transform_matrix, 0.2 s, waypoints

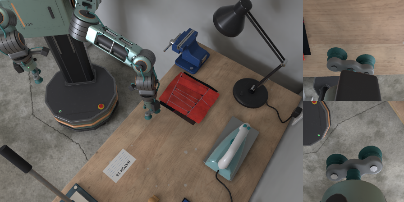R 486 24 222, 5 10 -99, 96 27 7, 40. L 649 467 87, 26 11 -96, 53 -85 5, 40. Camera 1135 382 1047, -50 8 -86, 14 99 1
right matrix: -0.279 0.959 0.048 0.486 0.957 0.273 0.096 0.024 0.079 0.072 -0.994 0.222; gripper: 0.040
left matrix: 0.811 0.526 0.257 0.649 0.517 -0.849 0.107 0.467 0.275 0.046 -0.960 0.087; gripper: 0.040

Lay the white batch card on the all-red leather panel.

left matrix: 0.826 0.487 0.285 0.686 0.477 -0.872 0.108 0.422 0.301 0.047 -0.952 0.087
